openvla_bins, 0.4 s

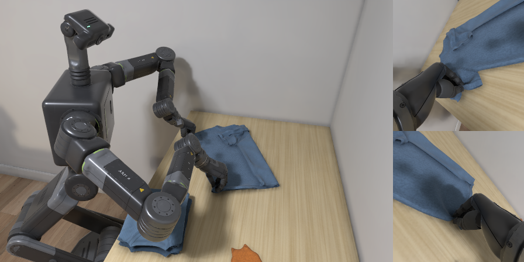R 73 203 1125, 0 84 54, 99 -6 9, 0, tips 14 40 125, 22 51 126, 3 50 125, -12 47 122, -27 49 110. L -41 50 1360, -1 85 52, -84 27 -47, 0, tips 15 -42 125, 22 -54 127, 3 -50 125, -12 -47 122, -28 -49 110. Base. Camera 791, -1 -84 -54

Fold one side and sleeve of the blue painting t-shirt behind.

134 119 123 125 121 138 0 128 128 128 128 128 128 128 128 128 128 128 128 128 128 128 137 107 117 127 140 147 0 128 128 128 128 128 128 128 128 128 128 128 128 128 128 128 128 128 128
